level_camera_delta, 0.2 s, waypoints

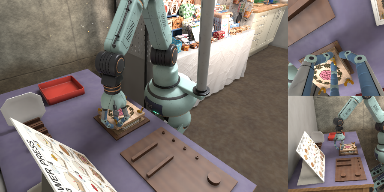R -106 494 563, -1 100 0, -96 -1 29, 24, tips 0 -16 146, 15 9 146, -25 6 148. Base. Camera 560, 1 54 84, 100 -1 0

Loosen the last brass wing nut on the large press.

R501500503500493500484t500496501i500500500m524503493 B499500500
